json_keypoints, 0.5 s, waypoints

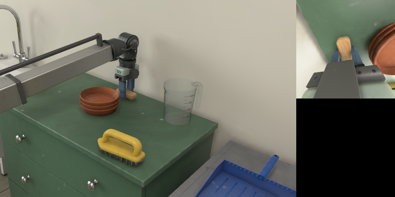R 940 680 25, 0 0 -100, -72 -70 0, 36. Camera 847 -559 591, 13 89 -43, 99 -12 6
{"arm": {"points": [940.0, 680.0, 145.3, 959.9, 699.3, 25.3, 920.0, 660.6, 25.3]}}

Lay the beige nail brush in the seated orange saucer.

{"arm": {"points": [936.8, 678.8, 171.4, 943.2, 686.1, 51.3, 928.9, 672.1, 51.4]}}
